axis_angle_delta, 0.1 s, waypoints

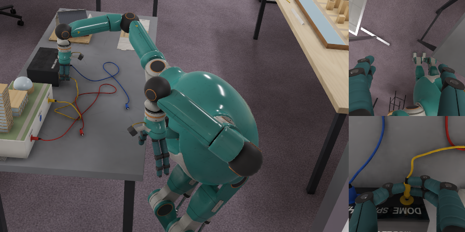R 384 -582 914, -1 0 -100, 42 91 0, 4, tips 0 -11 128, 12 9 130, -12 11 130. L 371 277 1121, 0 0 -100, 0 -100 0, 126, tips 0 75 145, 12 -74 147, -12 -74 147. Base. Camera 837 1115 1951, -44 -69 -58, -88 47 10

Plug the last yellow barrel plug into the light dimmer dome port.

right position: 0.6 -0.3 0.0; rotation: 0.06 0.01 1.00 0.9; gripper: 0.0; thumb: 0.0 2.1 -1.5; index: 0.0 -1.8 -1.2; middle: 0.0 -1.9 -1.2
left position: 0.0 0.0 0.0
base: 0.0 0.0 0.0
